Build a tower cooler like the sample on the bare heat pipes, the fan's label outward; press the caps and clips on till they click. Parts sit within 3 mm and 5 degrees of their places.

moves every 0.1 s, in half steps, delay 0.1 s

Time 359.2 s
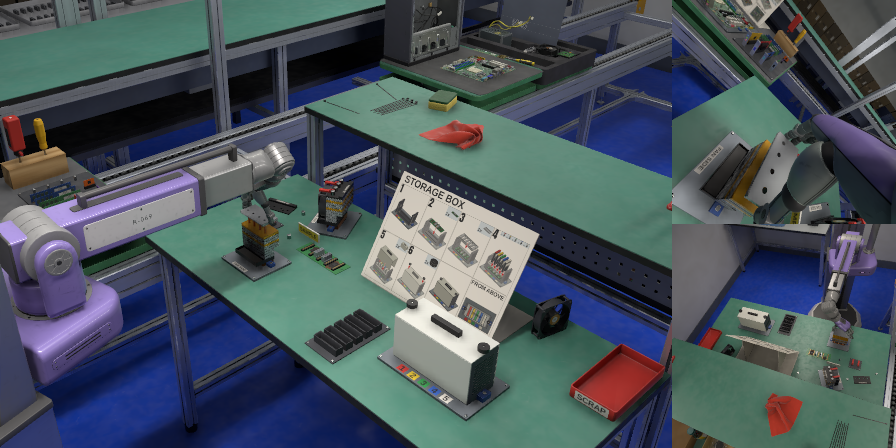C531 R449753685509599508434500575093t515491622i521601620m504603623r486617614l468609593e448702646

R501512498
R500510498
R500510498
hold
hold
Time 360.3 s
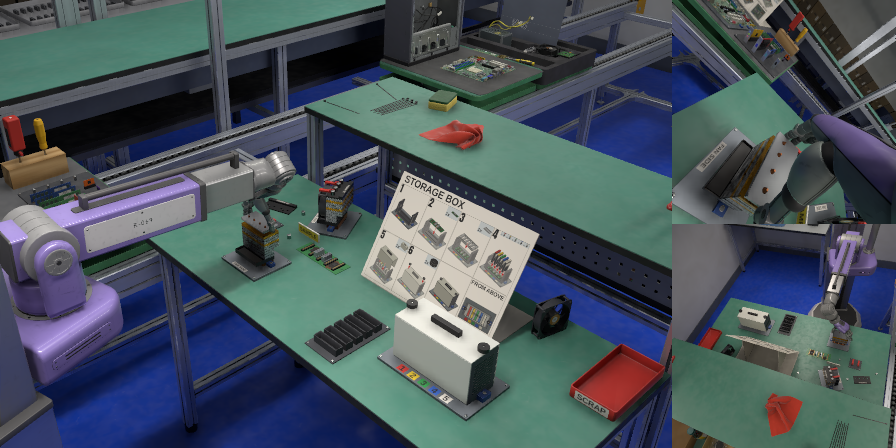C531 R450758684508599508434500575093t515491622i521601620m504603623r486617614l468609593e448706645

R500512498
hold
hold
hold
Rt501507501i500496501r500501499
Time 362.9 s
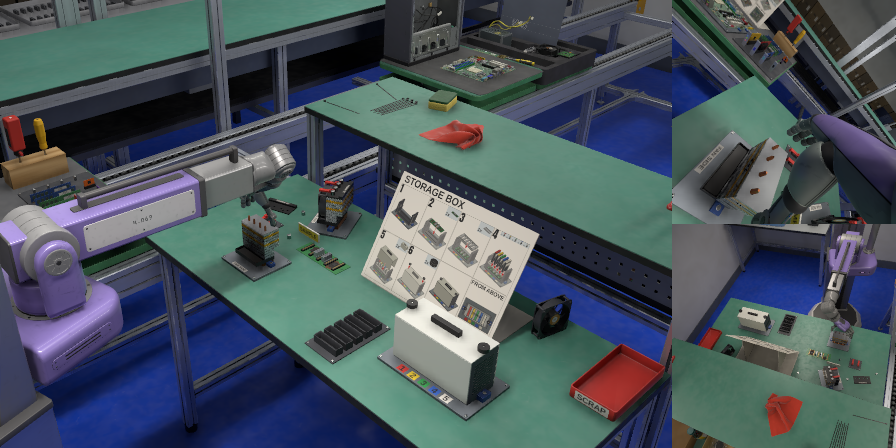C531 R450752684509599508434500575093t515485619i521609616m504611620r487611616l472607595e448701645

hold
Rm500499500
Rt500501500i499499501m500486502r500493503
Rt500503502i497497502m500456496r500470504l501483508
Rt500504502i495495502m502437479r501439490l503455507
Rt500504503i496495502m502448472r503435468l508435486
Rt500503501m503471473r505454460l509446470
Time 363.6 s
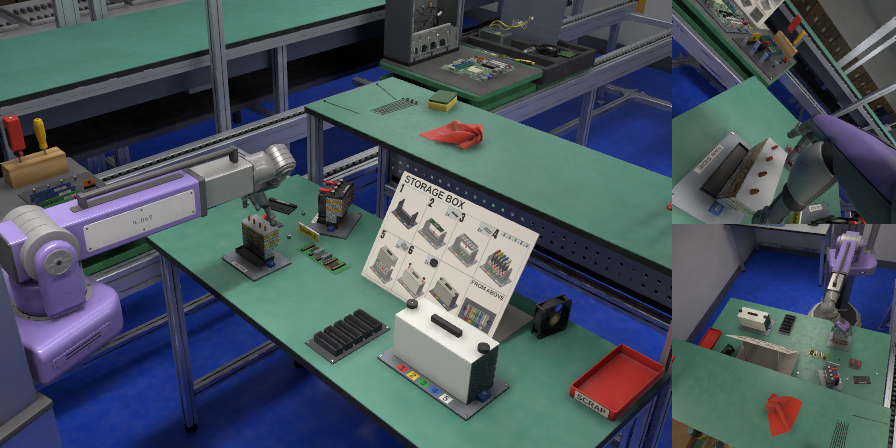C531 R450752684508599508434500575078t515488621i517605618m504555609r487563615l473574604e448701645

Rl507472471
Rm501495492l503492485
Rr500499495
R500492506500504500500t500505500i500497501m500499498l501500497
R501482518500510500500t500508500i500494502l501500498
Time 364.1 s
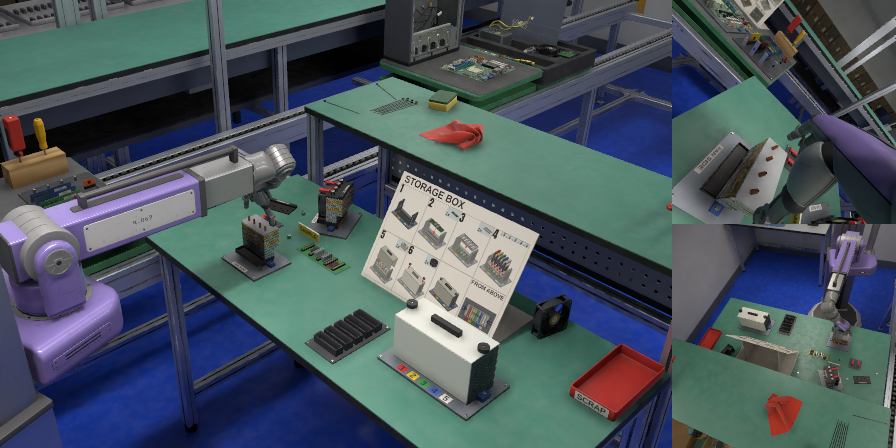C531 R450752685508599508434500575063t515491622i516602619m507536587r491531579l481533572e448701646

R503480536498518500500t500510500i500492502
R503492553499526502500t500510499i499491502
R504508565499532502500t500510495i499491498
R504518571499536502500t500510490i500491494
R505524575499538502500t500503497i500494493
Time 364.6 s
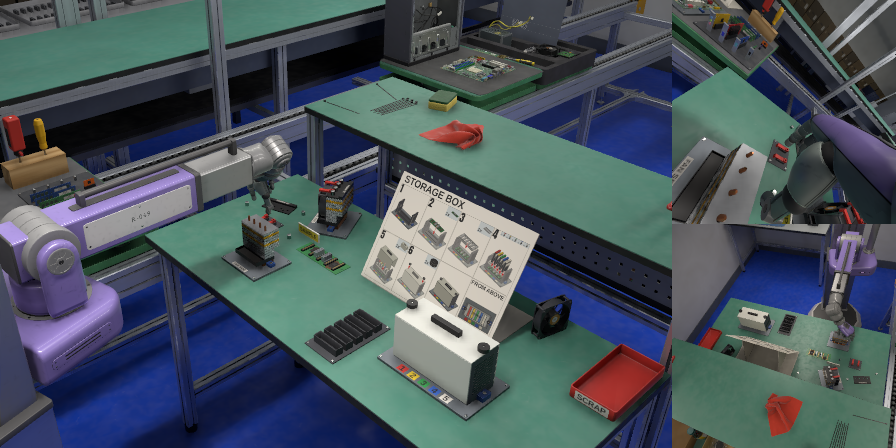C531 R451752698508600504453500588039t515509617i515588619m506536587r491531578l481533571e446701656

R505526575500538502500t500502496i500496494
R503530578500538502500t500503498i500498501
R505532577500538502500t500508496i501495501m500499497r500499497l501499497
R506532579500540502500t499501499i500499499m500501500r500500499l501500500
R505530577501540504500t500502500i500496498m500500499r500500499l501500499
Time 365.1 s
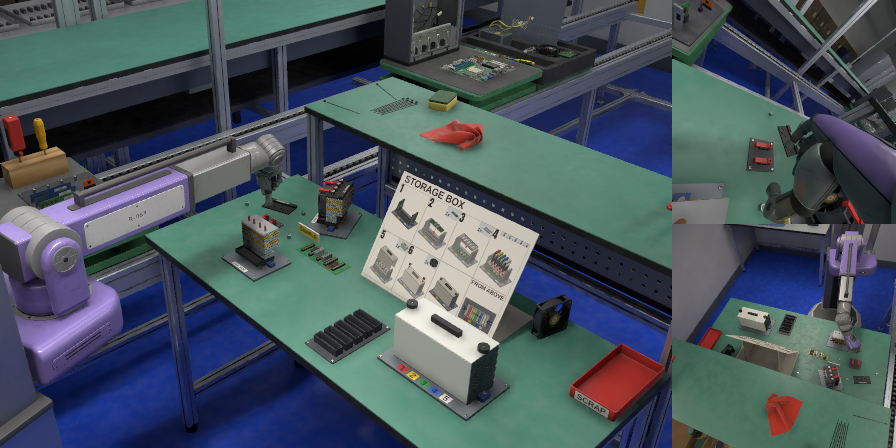C531 R453759718506600500485501599029t515514612i516582615m506536585r492531577l482532569e442707672

R503532576501540504500t500504500i500494498m500498496r500499496l501500497
R503532578500540502500t501507500i501493499m500498496l502499496
R505532577502540501500t500496499i500505499m500501502r500500502l500500502
R505532577502538501500r500501503l500501502
R504532573503536503500r500501503l500501502
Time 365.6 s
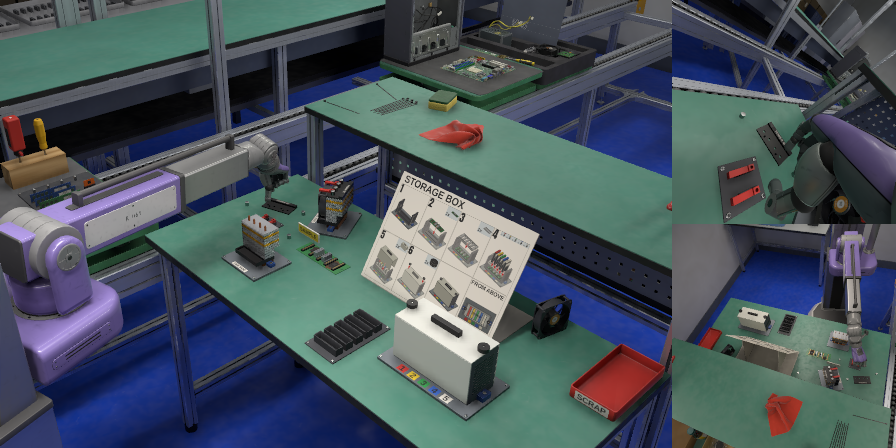C531 R454767736503600499516501599027t515515612i516580613m506536584r492531576l482531568e438713686

R505530569503536503500l500501502
R504530563502534501500m500500501
R504532555502528501500
R502530541502522500500
R502524524500514500500
